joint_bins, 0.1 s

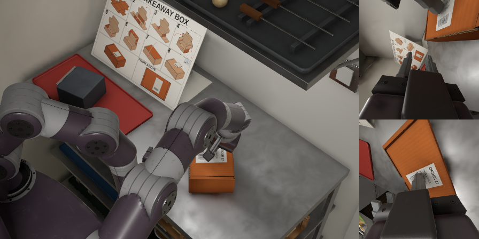R joints -12 68 -5 72 -148 -41 143, 580 1 88, 5 36 -93, 43 -85 -31, 0. L joints -42 34 72 69 65 -78 -95, 481 82 117, 91 38 -17, -16 -6 -98, 37. Torso joints 805. Base. Camera -165 -621 1311, 46 47 -75, 71 -71 0

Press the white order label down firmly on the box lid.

128 129 128 127 128 128 128 0 135 117 132 139 118 132 132 134 128 128 128 128
